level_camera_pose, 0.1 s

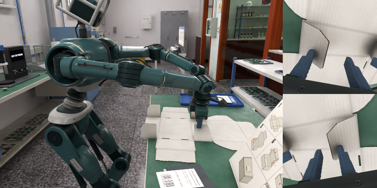R 248 411 878, 6 94 34, -14 35 -93, 30. L 270 412 1013, -6 94 -34, -14 -34 -93, 60. Base. Camera 478, -1 30 96, 100 2 0
R562603469506594534486535407030 L567603503494594466486466407060 B500500500

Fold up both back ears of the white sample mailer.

R562608471507591542487542410030 L567608502493591459487458410030
